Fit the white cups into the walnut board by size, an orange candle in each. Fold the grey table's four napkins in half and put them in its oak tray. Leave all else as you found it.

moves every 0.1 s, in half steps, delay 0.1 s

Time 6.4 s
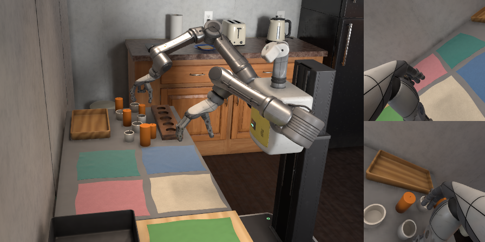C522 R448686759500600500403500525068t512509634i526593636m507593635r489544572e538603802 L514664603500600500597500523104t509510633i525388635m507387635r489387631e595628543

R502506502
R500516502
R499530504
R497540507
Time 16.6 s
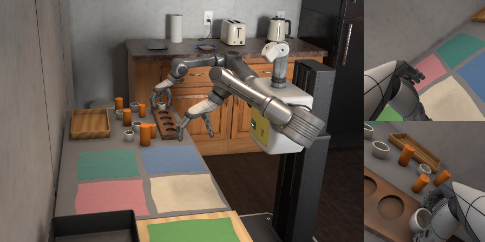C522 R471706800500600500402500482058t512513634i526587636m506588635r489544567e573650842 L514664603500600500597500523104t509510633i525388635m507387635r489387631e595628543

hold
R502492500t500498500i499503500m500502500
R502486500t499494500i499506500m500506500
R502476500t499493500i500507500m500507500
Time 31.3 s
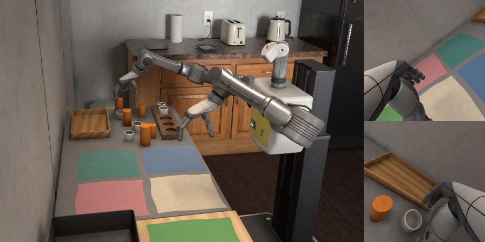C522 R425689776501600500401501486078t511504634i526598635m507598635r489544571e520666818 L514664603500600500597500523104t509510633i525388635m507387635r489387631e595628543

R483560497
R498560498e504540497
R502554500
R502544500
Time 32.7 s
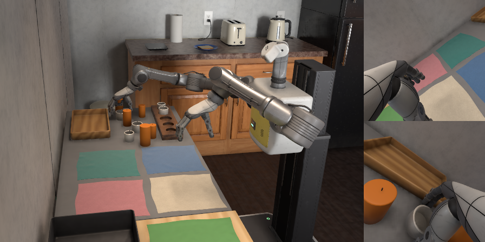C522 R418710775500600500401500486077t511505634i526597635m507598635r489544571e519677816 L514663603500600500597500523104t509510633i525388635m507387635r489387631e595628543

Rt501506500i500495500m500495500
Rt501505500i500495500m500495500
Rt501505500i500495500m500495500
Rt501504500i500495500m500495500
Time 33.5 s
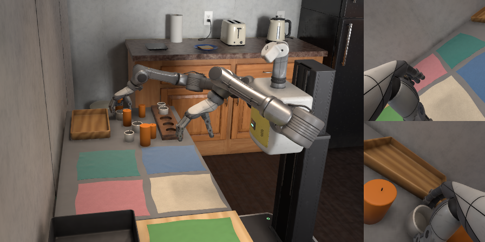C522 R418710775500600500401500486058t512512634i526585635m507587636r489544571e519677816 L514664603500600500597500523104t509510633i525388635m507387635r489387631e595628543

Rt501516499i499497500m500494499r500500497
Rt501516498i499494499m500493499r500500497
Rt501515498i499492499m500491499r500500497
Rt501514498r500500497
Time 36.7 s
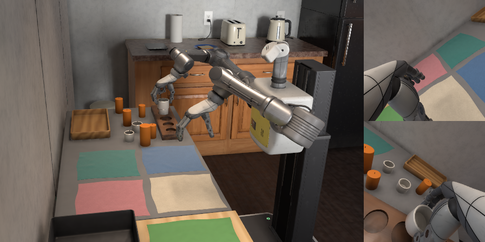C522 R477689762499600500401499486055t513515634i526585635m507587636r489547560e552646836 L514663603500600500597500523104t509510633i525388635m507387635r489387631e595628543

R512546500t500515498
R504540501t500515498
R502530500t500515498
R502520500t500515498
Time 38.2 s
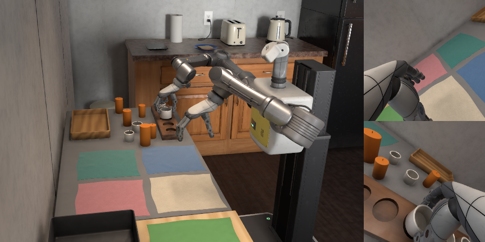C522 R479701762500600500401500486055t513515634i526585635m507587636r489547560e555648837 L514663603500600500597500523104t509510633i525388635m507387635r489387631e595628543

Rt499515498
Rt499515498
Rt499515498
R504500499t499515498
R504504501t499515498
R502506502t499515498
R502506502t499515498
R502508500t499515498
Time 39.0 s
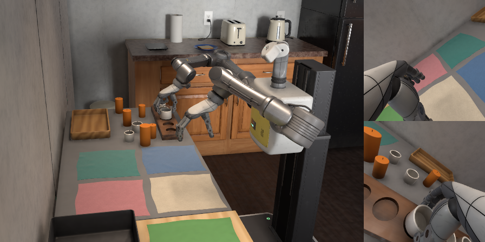C522 R479702762500600500401500486055t513515634i526585635m507587636r489547560e555649837 L514663603500600500597500523104t509510633i525388635m507387635r489387631e595628543

R502512500t499515498
R502514500t499515498
R502512500t499515498m500491498
R504510499t499515498
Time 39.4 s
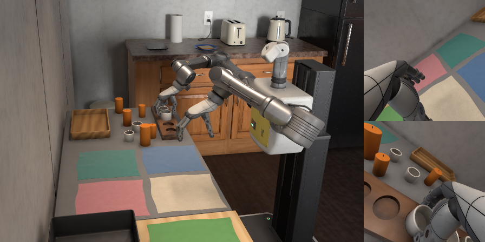C522 R479705762500600500401500486055t513515634i526585635m507587636r489547560e554651837 L514664603500600500597500523104t509510633i525388635m507387635r489387631e595628543

R504506501t499515498
Rt499515498
Rt499515498m500492498
Rt499515498
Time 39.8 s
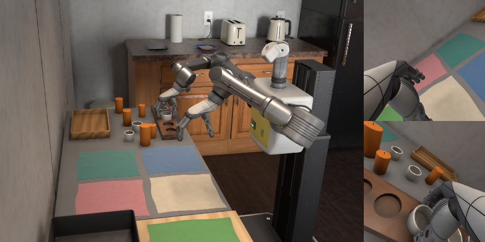C522 R480706762500600500401500486055t513515634i526585635m507587635r489547560e554651838 L514663603500600500597500523104t509510633i525388635m507387635r489387631e595628543

R500498500t499514499i500494500
Rt500506500i500497500m500497500
R502498500t500500499i500501500m500500501
Rt500500499m500501500
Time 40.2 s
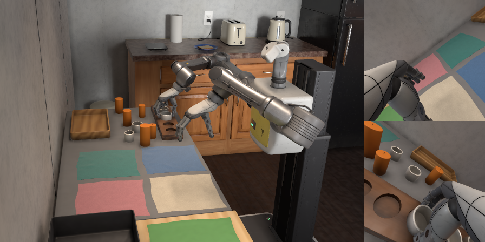C522 R479706762500600500401500486056t513514634i526585636m507587635r489547560e554652838 L514664603500600500597500523104t509510633i525388635m507387635r489387631e595628543

Rt500499500i500501500
Ri500501500m500501500
Rt500499501i500502500m500502500
Rt499495500i500506500m500505500r500499502
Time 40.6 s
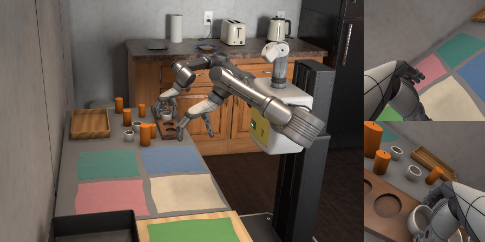C522 R479706762500600500401500486060t512512634i526587636m507589636r489547560e554652838 L514664603500600500597500523104t509510633i525388635m507387635r489387631e595628543

Rt499494500i500508500m500507500r500498505
Rm500505500r500499506
Rt500498500r500499506
Rr500499505
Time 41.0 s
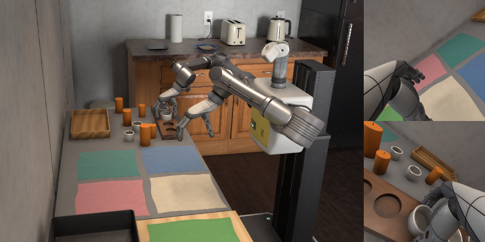C522 R479706762500600500401500486072t511507634i526595636m507595636r489545566e554652838 L514664603500600500597500523104t509510633i525388635m507387635r489387631e595628543

Rr500498504
Rr500499503
hold
hold
R502492500
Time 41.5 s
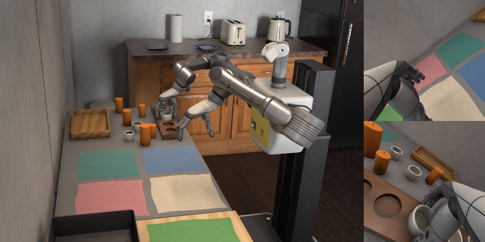C522 R479706762500600500401500486073t511506634i526595636m507595635r489544571e554652838 L514663603500600500597500523104t509510633i525388635m507387635r489387631e595628543

R502486502
R502476502
R504466499
R504456499
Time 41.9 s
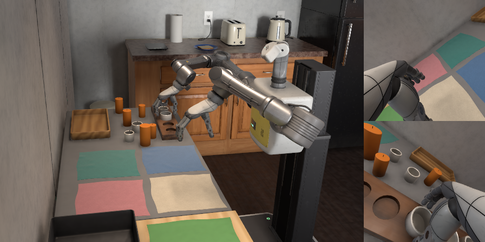C522 R479703762500600500401500486073t511506634i526595636m507595635r489544571e555650837 L514663603500600500597500523104t509510633i525388635m507387635r489387631e595628543

R502448500
R490442492
R478442482
R460462469500498500500
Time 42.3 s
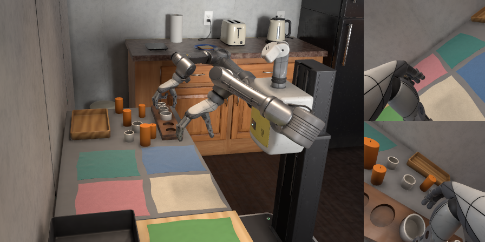C522 R478692761500600500401500486073t511506634i526595636m507595635r489544571e554646837 L515663603500600500597500523104t509510633i525388635m507387635r489387631e595628543

R447482457
R442496450500498500500
R441498448500496502500
R442498450500496502500
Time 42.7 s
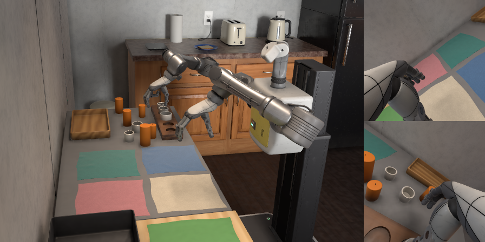C522 R468689753501600500401500485073t511506634i526595636m507595635r489544571e537658830 L514664603500600500597500523104t509510633i525388635m507387635r489387631e595628543

R442496452
R442498452500498502500
R442500452
R444510453500498502500
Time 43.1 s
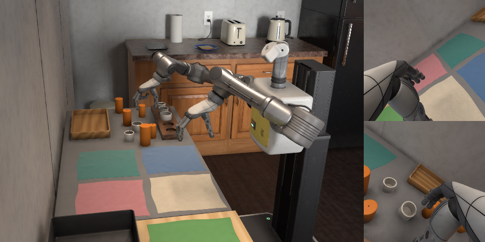C522 R454689742500600500402500483073t511506634i526595636m507595635r489544571e521665819 L514664603500600500597500523104t509510633i525388635m507387635r489387631e595628543

R450522459
R469544473498498502500e478538471
R486562488
R498564498
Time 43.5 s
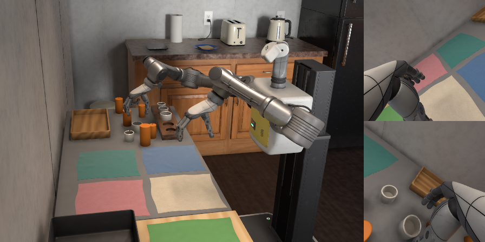C522 R445694734500600500402501482073t511506634i526595636m507595635r489544571e513670810 L514664603500600500597500523104t509510633i525388635m507387635r489387631e595628543

R500556502
R502546502
R502536502
R502524500
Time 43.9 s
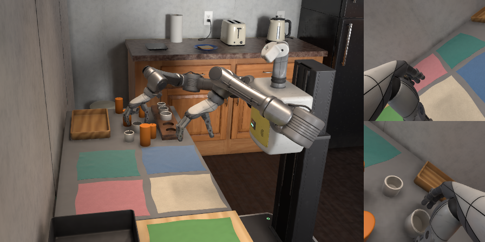C522 R444706734500600500402500481073t511506634i526595636m507595635r489544571e514676811 L514663603500600500597500523104t509510633i525388635m507387635r489387631e595628543

R502516500
hold
R502500500
hold
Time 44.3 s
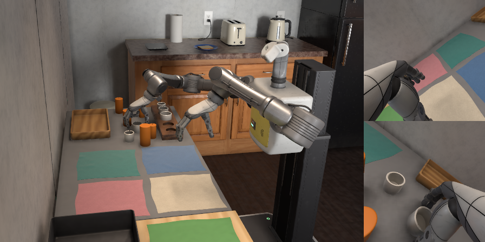C522 R444710734500600500402500481073t511506634i526595636m507595635r489544571e515678811 L514664603500600500597500523104t509510633i525388635m507387635r489387631e595628543

hold
R502498502t501504500i500497500m500496500
Rt501505500i500495500m500495500
Rt501505500m500495500
Rt501505500i500495500m500495500
Rt501504500i500495500m500495500
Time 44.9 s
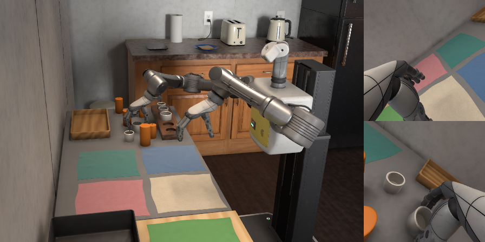C522 R444710734500600500402500481064t512511634i526591636m507591636r489544571e515678811 L514664603500600500597500523104t509510633i525388635m507387635r489387631e595628543

Rt501504500i500495500m500495500
Rt501504500i500495500m500495500
Rt501504500i500495500m500495500
Rt501504500i500495500m500494500
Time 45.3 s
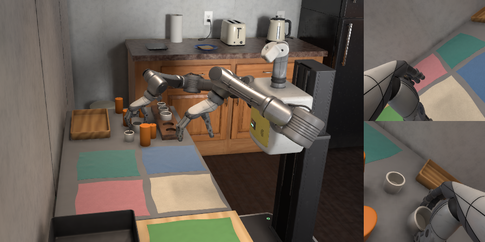C522 R444710734500600500402500481053t513516634i526585636m507585636r489544571e515678811 L514664603500600500597500523104t509510633i525388635m507387635r489387631e595628543

Rt500499500i500495500m500500499
Rt500502500i499499500m500498499
Rt501509499i499497499m500496498r500500498
Rt501515498i499495499m499493499r500500497
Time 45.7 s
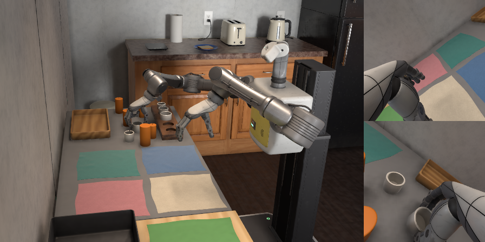C522 R444710734500600500402500481051t513515634i526581636m507583635r489544571e515678811 L514664603500600500597500523104t509510633i525388635m507387635r489387631e595628543

Rt501516498i499494499r500500497
Rt501515498i499493499m500492499r500500497
Rt501515498r500500497
Rt501515498i500492499r500500497
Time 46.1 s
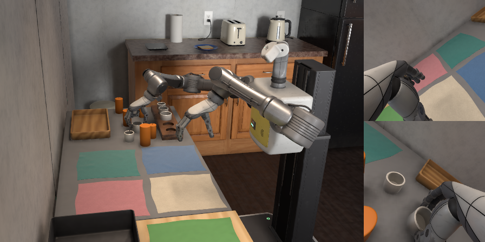C522 R444710734500600500402500481048t513517634i525581635m507582635r489544567e515678811 L514664603500600500597500523104t509510633i525388635m507387635r489387631e595628543

Rt501515498m500492498r500500497
Rt500515498r500501497
R502494500t500515498i499493499r500501497
R502488500t500515498
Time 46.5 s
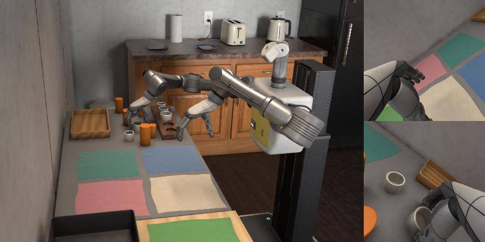C522 R444710734500600500402500481048t513517634i526581635m507582635r489544563e515678811 L514664603500600500597500523104t509510633i525388635m507387635r489387631e595628543

R502478500t500515498r500501498
R502466500t500515498
R502454502t500515498r500501499
R502442502t500515498r500501499
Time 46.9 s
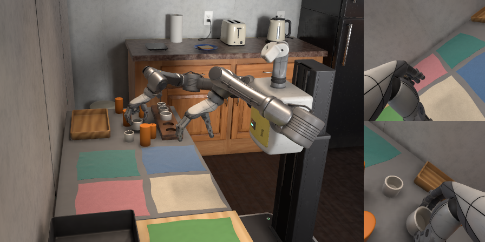C522 R444706734499600500402499481048t513517634i526581635m507582635r489545561e515676811 L514664603500600500597500523104t509510633i525388635m507387635r489387631e595628543

R509432502t500515498e488478490
R521428504t500515498e493476497
R540442507500502500500t500515498
R561462511t500515498
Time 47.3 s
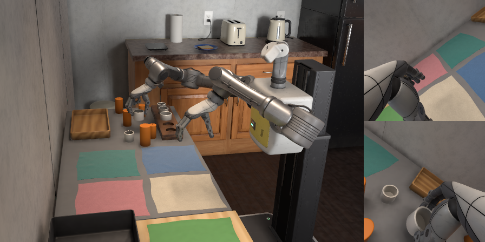C522 R446694735500600500402499481048t513517634i526581635m507582635r489546560e513671811 L514664603500600500597500523104t509510633i525388635m507387635r489387631e595628543

R574482517500502498500t500515498
R581494517500504498500t500515498
R580498515t500515498
R580500515502502498500t500515498
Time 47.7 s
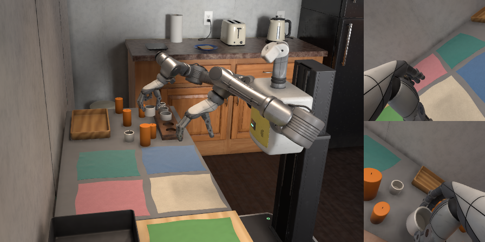C522 R462689738499600499401499484048t513517634i526581635m507582635r489546560e519666817 L514663603500600500597500523104t509510633i525388635m507387635r489387631e595628543

R580500515502502498500t500515498
R580502515500504498500t500515498
R570514513t500515498e536494528
R551532511t500515498
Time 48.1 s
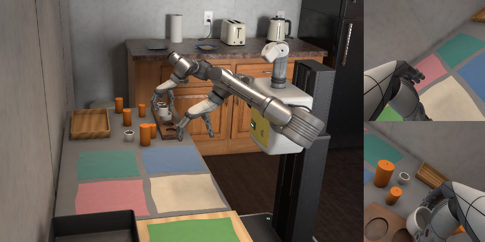C522 R478689741499600500401499486048t513517634i526581635m507582635r489546560e528661824 L514664603500600500597500523104t509510633i525388635m507387635r489387631e595628543

R530546507t500515498
R513546504t500515498
R504536499t500515498
R504524499t500515498
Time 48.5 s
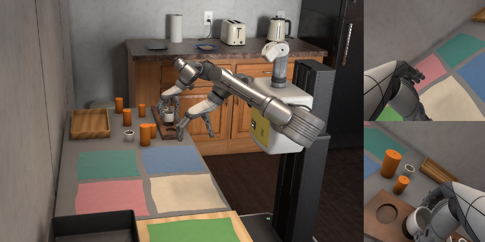C522 R483697742500600500401500486048t513517634i526581635m507582635r489546560e533663828 L514664603500600500597500523104t509510633i525388635m507387635r489387631e595628543

R502512500t500515498
Rt500515498
Rt500515498
Rt500515498
Rt500515498
Rt500515498
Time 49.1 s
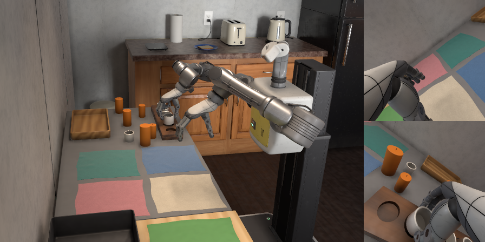C522 R484701742500600500401500486048t513517634i526581635m507582635r489546560e534664828 L514664603500600500597500523104t509510633i525388635m507387635r489387631e595628543

R502500500t500515498
R502504500t500515498
R502504502t500515498
R502506502t500515498
R502506500t500515498
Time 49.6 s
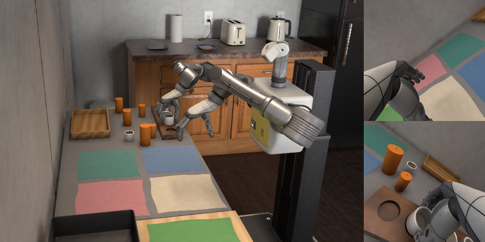C522 R484702742500600500401500486048t513517634i526581635m507582635r489546560e534665828 L514664603500600500597500523104t509510633i525388635m507387635r489387631e595628543

R502510500t500515498
R502512500t500515498
R502514500t500515498
R502512500t500515498
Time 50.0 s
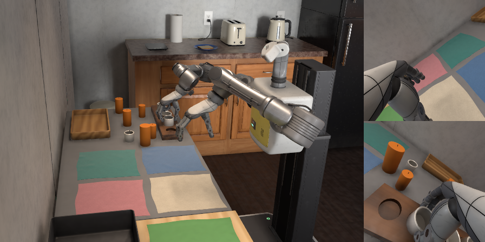C522 R484704742500600500401500486048t513517634i526581635m507582635r489546560e534666829 L514664603500600500597500523104t509510633i525388635m507387635r489387631e595628543

R500508502t500515498
Rt500515498
Rt500515498
R502498500t500515498
